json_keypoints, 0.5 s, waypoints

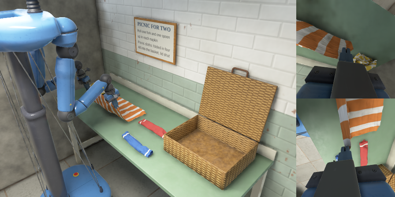R 349 -196 987, 24 0 -97, 97 0 24, 2. L 349 190 987, 25 -1 -97, -20 98 -6, 2. Base. Camera -392 -1383 1772, 58 67 -47, 74 -67 -3
{"right": {"points": [320.4, -195.3, 1102.9, 338.8, -195.8, 983.8, 360.1, -195.8, 989.2]}, "left": {"points": [319.7, 190.5, 1103.0, 347.2, 200.1, 986.1, 351.6, 179.0, 987.4]}, "base": [0.0, 0.0, 0.000]}

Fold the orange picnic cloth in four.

{"right": {"points": [366.7, -192.7, 1109.9, 394.9, -192.8, 992.7, 417.0, -192.8, 1000.3]}, "left": {"points": [375.7, 193.2, 1112.9, 403.6, 203.8, 996.1, 408.3, 181.2, 997.5]}, "base": [0.0, -0.2, 0.000]}
